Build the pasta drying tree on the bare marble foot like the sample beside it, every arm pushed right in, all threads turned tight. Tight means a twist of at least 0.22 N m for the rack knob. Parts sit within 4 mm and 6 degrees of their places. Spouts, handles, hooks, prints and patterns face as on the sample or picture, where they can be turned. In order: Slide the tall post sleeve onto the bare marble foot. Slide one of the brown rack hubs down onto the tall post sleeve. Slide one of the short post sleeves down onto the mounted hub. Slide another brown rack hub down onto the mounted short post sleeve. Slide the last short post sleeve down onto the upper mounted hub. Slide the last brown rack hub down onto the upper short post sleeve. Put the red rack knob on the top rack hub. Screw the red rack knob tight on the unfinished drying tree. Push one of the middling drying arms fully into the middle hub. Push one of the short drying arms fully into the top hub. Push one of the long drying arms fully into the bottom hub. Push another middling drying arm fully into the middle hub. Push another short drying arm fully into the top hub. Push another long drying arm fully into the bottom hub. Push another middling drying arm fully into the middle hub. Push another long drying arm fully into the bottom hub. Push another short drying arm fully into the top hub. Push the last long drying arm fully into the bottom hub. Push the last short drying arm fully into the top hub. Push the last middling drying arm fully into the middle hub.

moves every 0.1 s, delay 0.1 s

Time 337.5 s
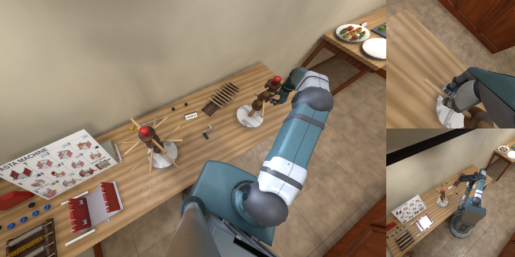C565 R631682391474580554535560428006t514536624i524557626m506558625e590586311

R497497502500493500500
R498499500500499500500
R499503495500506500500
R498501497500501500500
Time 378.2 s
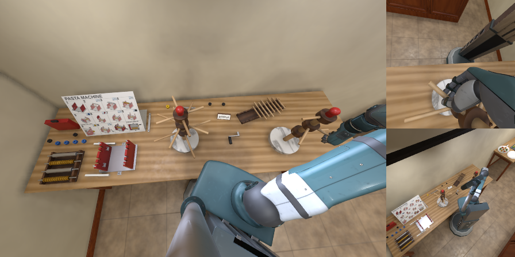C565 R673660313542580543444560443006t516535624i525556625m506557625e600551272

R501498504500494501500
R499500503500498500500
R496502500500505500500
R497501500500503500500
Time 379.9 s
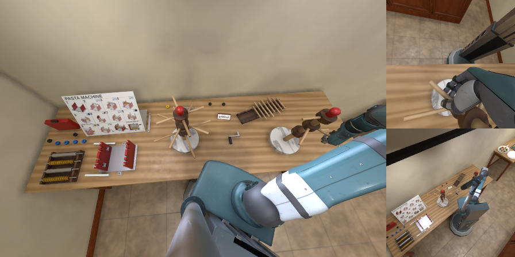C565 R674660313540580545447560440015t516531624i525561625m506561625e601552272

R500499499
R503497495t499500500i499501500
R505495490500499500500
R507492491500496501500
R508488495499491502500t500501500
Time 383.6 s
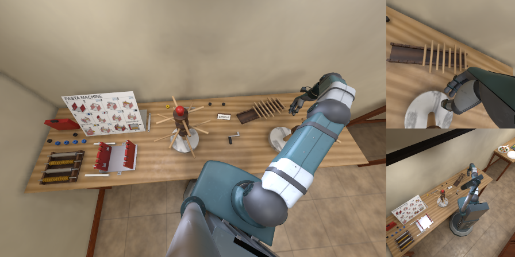C565 R653678360483579441521561576016t515531624i524562625m506562625e603591304

R479510510500469501500
R479510509500469501500
R479509509500470501500
R479508509500469501500
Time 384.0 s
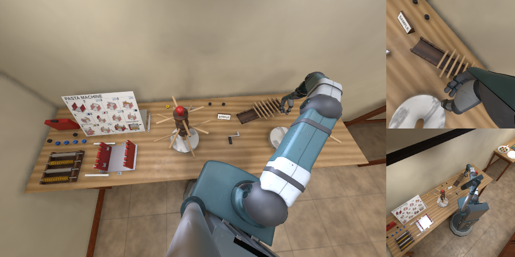C565 R645682364511579440483561577016t515531624i524562625m506562625e598590308

R480509509500469501500
R481509509500469501500
R482510508500470501500
R482510508501470500500
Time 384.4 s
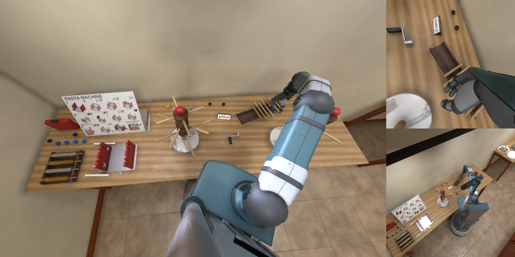C565 R637686369537579452449561561016t515531624i524562625m506562625e593589311

R483510508501469500500
R483510508500469501500
R484512508500470501500
R485513509501470500500
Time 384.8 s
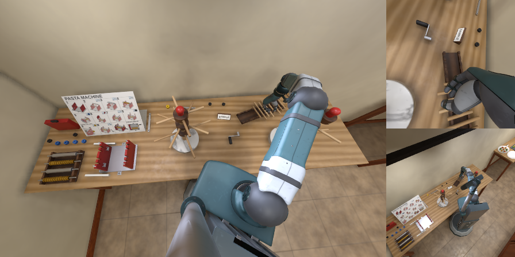C565 R630690374554580474426560531016t515531624i524562625m506562625e588587314

R485514509501469500500
R486515509501469500500
R487520508501469500500
R488522509501472500500
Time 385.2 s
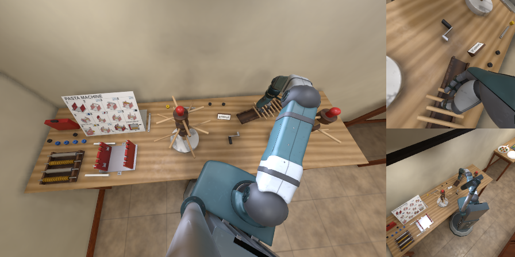C565 R624697379560580503420560495016t515531624i524562625m506562625e584588316

R492518506501481500500
R496512503500490500500
R499506501
hold
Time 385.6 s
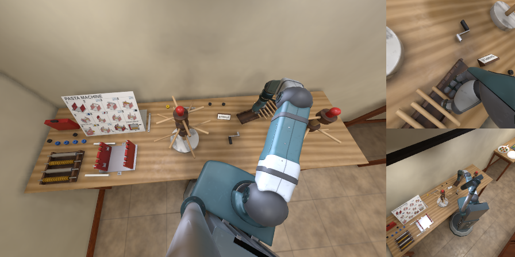C565 R620705382556580521425560471016t515531624i524562625m506562625e582592318

hold
hold
R500505500
R500511500501500500500
R501515500
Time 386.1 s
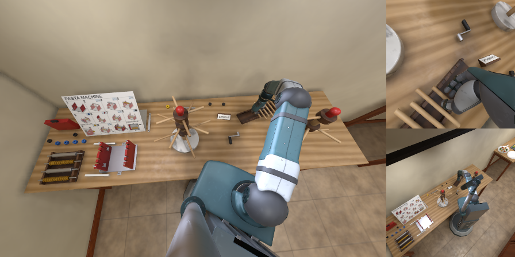C565 R620706382556580521425560471016t515531624i524562625m506562625e582593318

R501516501
R503517501
R504516502
R504512501
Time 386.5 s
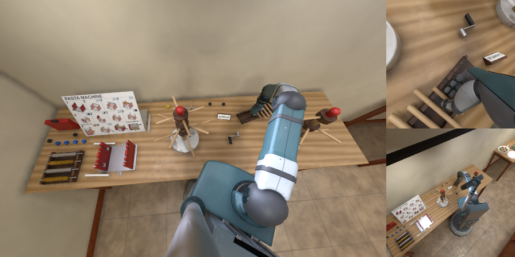C565 R620713383556580522425560471016t515531624i524562625m506562625e583599319

R502506501
R501501501
hold
Rt500505500i500495500m500495500
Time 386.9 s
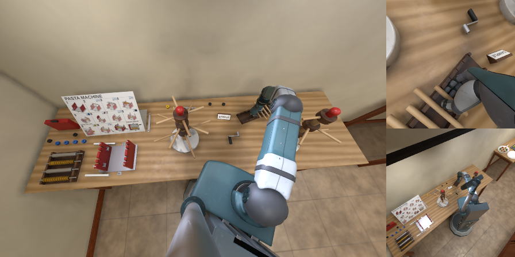C565 R622716383556580522425560471016t515531624i524562625m506562625e583603319

hold
Rt500505500i500494500m500495500
Rt500499500m500499500
Rt501507498i499497499m500497498
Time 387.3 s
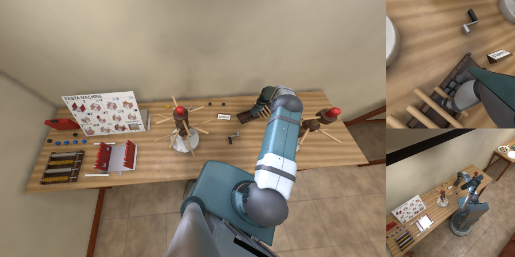C565 R622716383556580522425560471010t515534625i524558626m506559626e583603319

Rt501514495i498494497m500494496
Rt502520493i498492497m499492496
R500501500500500500500i498492497
Rm499492497
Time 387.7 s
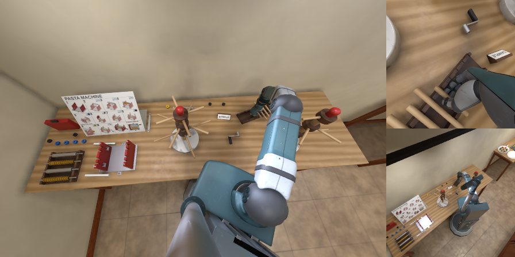C565 R622716383556580522425560471007t515536624i524558625m506558625e583603319

Rt502517494i498491497
hold
R500498499
R501492498500502500500
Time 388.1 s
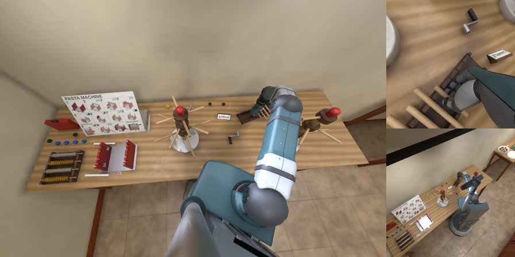C565 R622716383556580522425560471007t515536624i523558626m506558625e583603319

R501486497500506500500
R504479493500516500500
R507475488500526500500
R509476487500531500500
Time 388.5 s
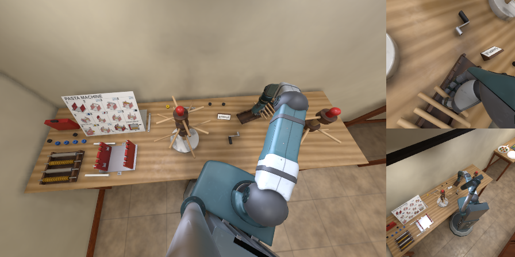C565 R623709380559580512422560485007t515536624i523558626m506558625e584598318

R511480487500532500500
R512482488500532500500
R513483489500532500500
R515484490500531500500
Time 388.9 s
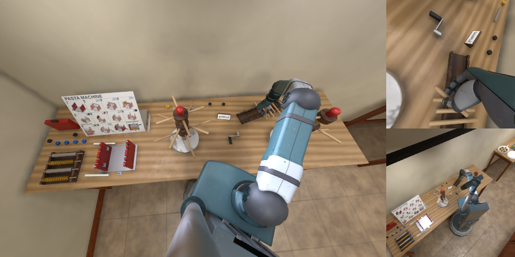C565 R628700374558580483424560524007t515536624i523558626m506558625e586591315

R516484490500531500500
R518484490500532500500
R519484491500532500500
R520484491500532500500
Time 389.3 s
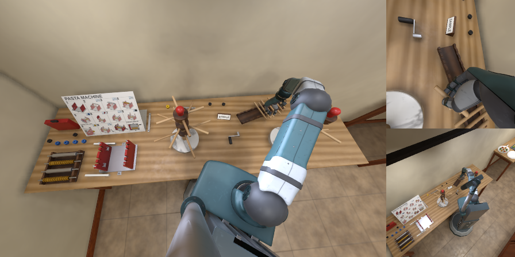C565 R634693368543580458444560557007t515536624i523558626m506558625e591588312

R520484491500531500500
R521483491500531500500
R523482491500532500500
R524482492500532500500
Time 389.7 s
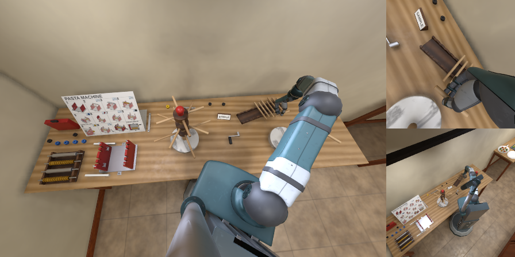C565 R643686364518580443477560577007t515536624i523558626m506558625e596587309

R525482491500531500500
R525482491501531500500
R525481491501532500500
R525481490501532500500t501517494
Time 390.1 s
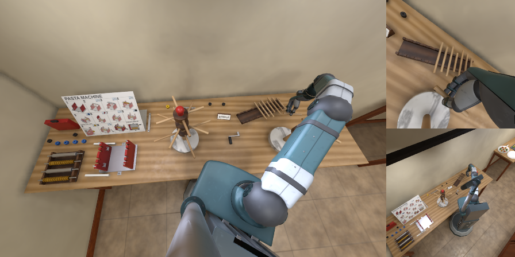C565 R652678360489581442515559579007t515536624i523558626m506558625e602588304

R525481489500531500500
R525480489500531500500
R524481489501532500500
R523481488501532500500
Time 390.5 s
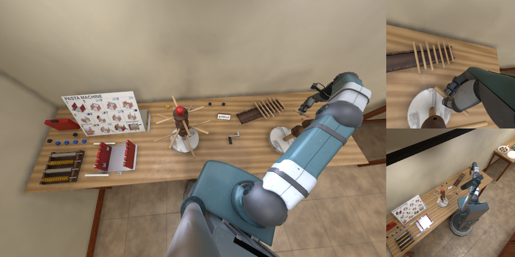C565 R662669355463581454551559563007t515536624i523557626m506558625e607588299

R521481487501531500500
R520482487501531500500
R519482486500531500500
R517483486500531500500
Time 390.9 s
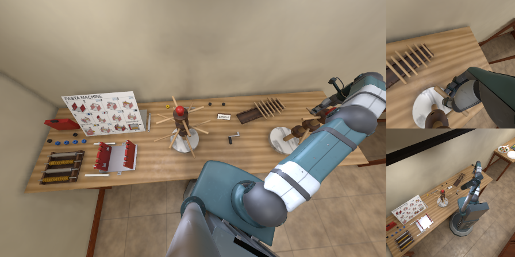C565 R671661350446581478575558533007t515536624i523557626m506558625e611586294

R516484486500532500500
R515484486500532500500
R513484486500531500500
R512485486500531500500
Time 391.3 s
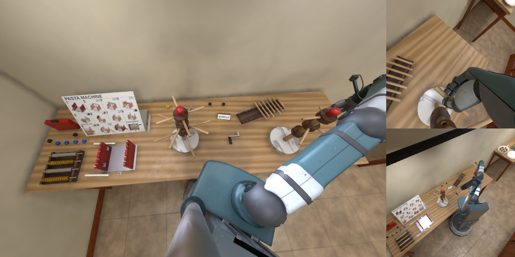C565 R678654345442581506581559494007t515536624i523557626m506558625e613582289

R511485486500532501500
R511485486500532501500
R510486486500531500500
R510485487500531500500
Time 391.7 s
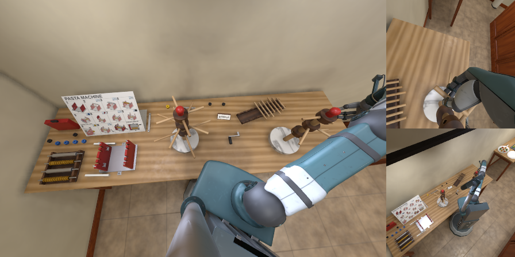C565 R683647340451580533568560458007t515536624i523557626m506558625e613575284

R509485487500532501500
R507486488500532501500
R506486489500531501500
R505485489500531501500
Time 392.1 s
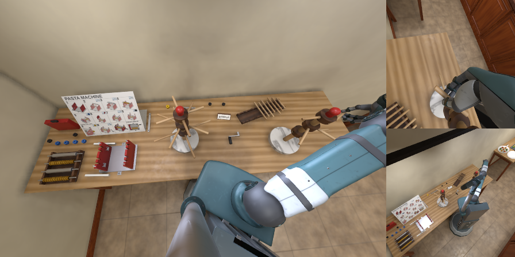C565 R687641335471580553540560431007t515536624i523557626m506558625e612570280

R503486490500530501500
R499490492500523501500
R496494495500513501500
R497497498500506500500
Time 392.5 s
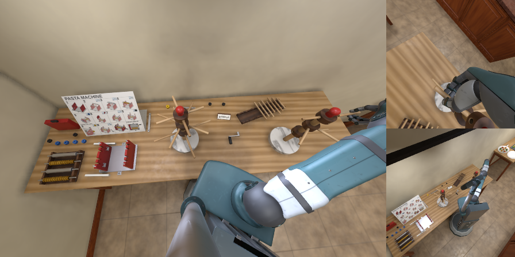C565 R689636332493580560510560421007t515536624i523557626m506558625e610565278

hold
hold
R499500500
R497500500
R495501500
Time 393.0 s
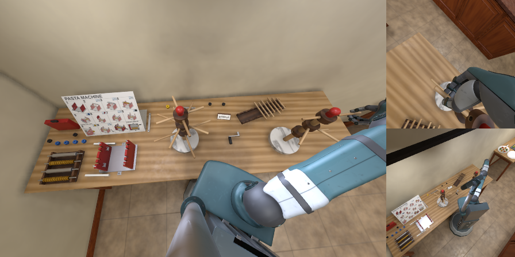C565 R688635331495580560508560421007t515536624i523557626m506558625e609563278

R494501501
R494501500
R494502500500501501500
R496501500
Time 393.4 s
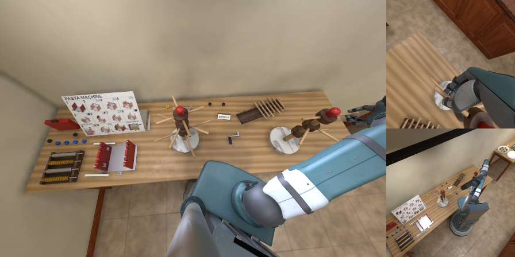C565 R686636331495580560508560421007t515536624i523557626m506558625e607561277

R497501500
R499500500500500500500
hold
R500500500
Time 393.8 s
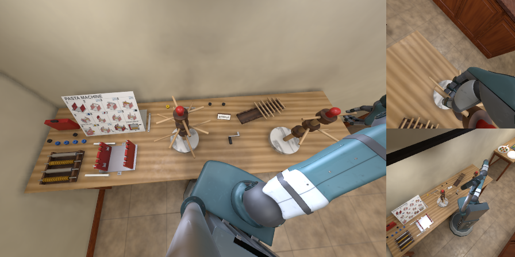C565 R684636331495580560507560420007t515536624i523557626m506558625e607560277

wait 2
R499501500
R499502499
hold
R499501500
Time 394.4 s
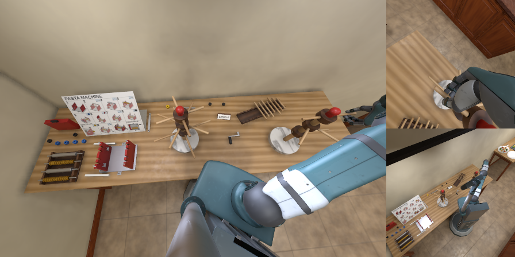C565 R684637331495580560507560420007t515536624i523557626m506558625e607560277

R498501500
R498501500
R498501500
R498501500
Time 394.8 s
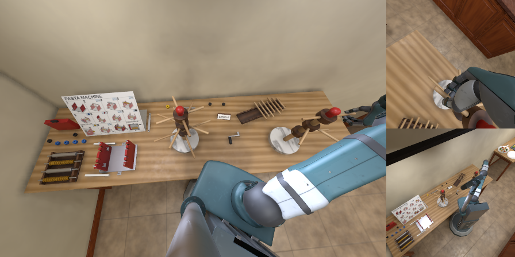C565 R684637331495580560507560420007t515536624i523557626m506558625e606560277

R498500499
R497499499
hold
hold
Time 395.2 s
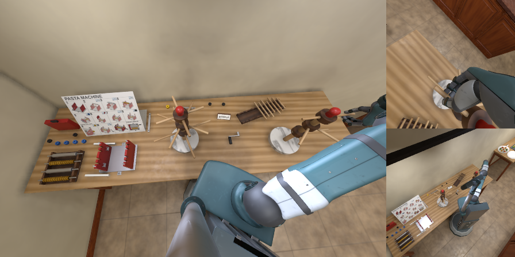C565 R683637331495580560507560420007t515536624i523558626m506558625e606559277

hold
R499499503500496500500t501521491i498489495m500491496
R499498504500494500500t501523491i498488495m500490496
R498500497500504500500t501523490i498487495
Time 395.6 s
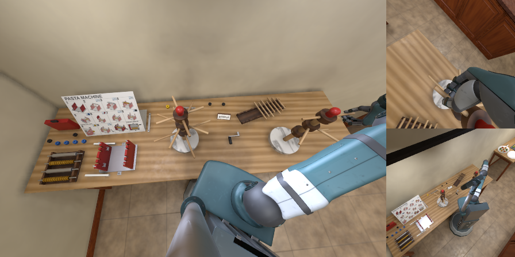C565 R683637332493580560509560421007t515536624i523557625m506558625e606559277

R497501491500513500500m499489495
R497499499500500500500
R499498509500485500500
R499501503500497501500
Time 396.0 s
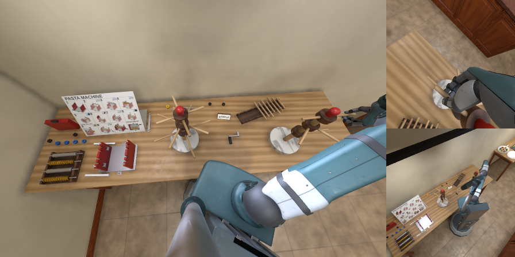C565 R682637331494580560508560421006t515537624i524558625m507558625e605558277

R497502492500514500500
R498499497500503500500
R499497507500486500500
R498501503500497500500
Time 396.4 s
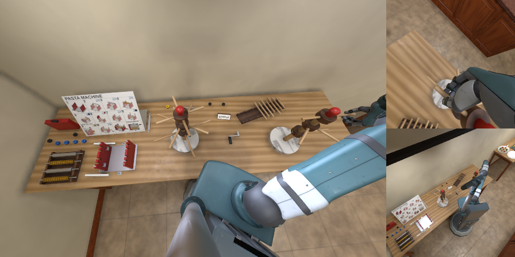C564 R682637331494580560507560420006t515537624i524557626m506558625e605558277

R497502493500513500500
R498499497500502500500
R499497507500486500500
R498500503500497500500
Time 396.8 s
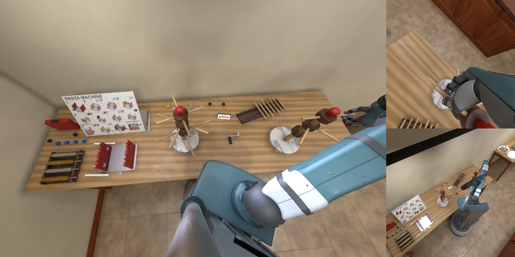C564 R682637331494580560508560421006t515537624i524557626m506558625e605558277

R497503494500513500500
R498499497500502500500
R499496506500487500500
R498500503500497500500
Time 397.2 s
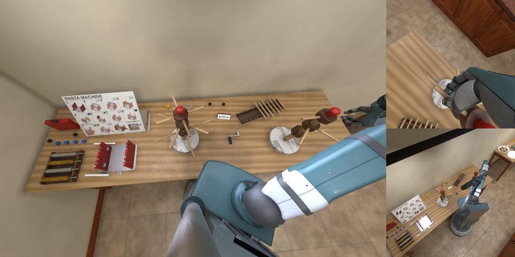C565 R682637332492580560510560421006t515537624i524557626m506558625e605558277

R497504494500512500500
R498500497500502500500
R499496506500487500500
R498499503500497500500
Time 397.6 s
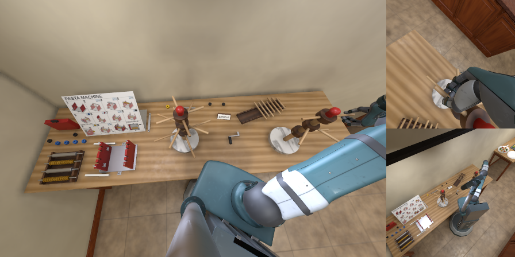C564 R682637331494580560508560421006t515537624i524557626m506558625e605557277

R497504494500512500500
R498500497500502500500
R499495506500488501500
R498499503500497501500
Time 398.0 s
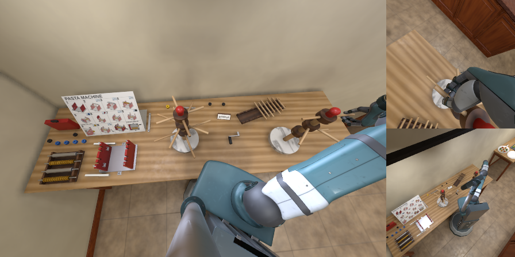C564 R681637331494580560507560421006t515537624i524557626m506558625e604557277

R497505495500511500500
R497500498500502500500
R499495505500488500500
R498499502500497500500
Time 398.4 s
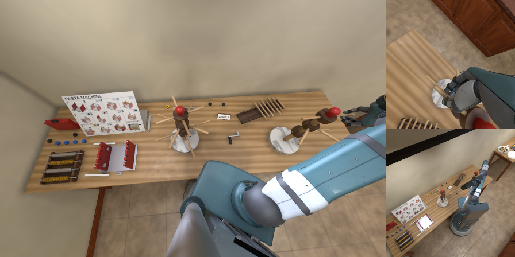C565 R681637331494580560507560420006t515537624i524557626m506558625e604557277

R497504495500511500500
R498501498500502500500
R499496505500489500500
R498499502500497500500
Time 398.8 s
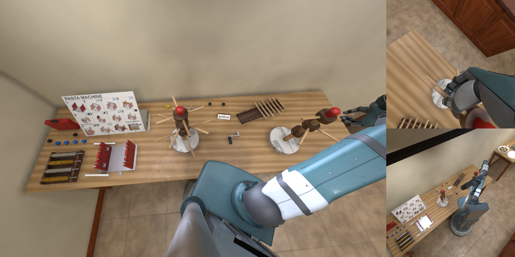C565 R681637331494580560507560420006t515537624i524557626m506558625e604557277

R497504495500510500500
R498500498500502500500
R499495505500489500500
R498499502500497500500
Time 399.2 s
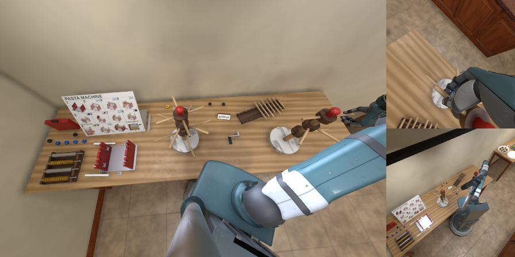C565 R681637331494580560507560420006t515537624i524557626m506558625e604557277

R497504495500510500500
R498501498500502500500
R499496505500489500500
R498499502500497500500
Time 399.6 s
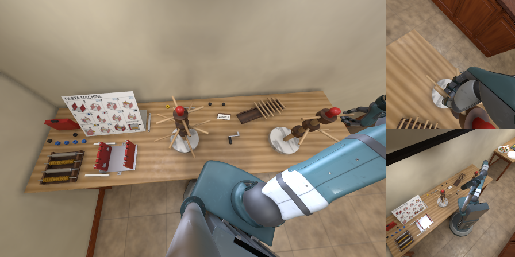C565 R681637331494580560507560421006t515537624i524557626m506558625e604557277

R497503495500510500500
R498500498500502500500
R499496505500489501500
R499499503500496501500
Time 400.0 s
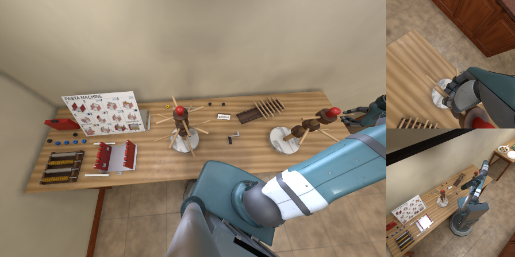C565 R681637331494580560507560421006t515537624i524557626m506558625e604556276

R498503496500509500500
R498502496500506500500
R498499500500497500500
R499499502
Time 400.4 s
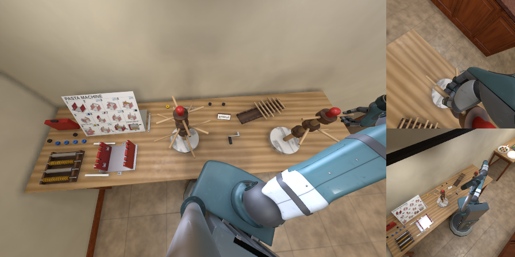C565 R681637330496580560504560420006t515537624i524557626m506558625e604557276

R498499502500498500500
hold
hold
R498498502500497500500
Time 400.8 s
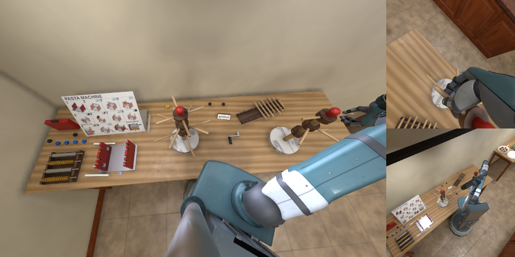C565 R680637331495580560507560420006t515537624i524557626m506558625e604557276

R498498503500495500500
R498501499500502500500
R497504495500509500500
R497500499500501500500
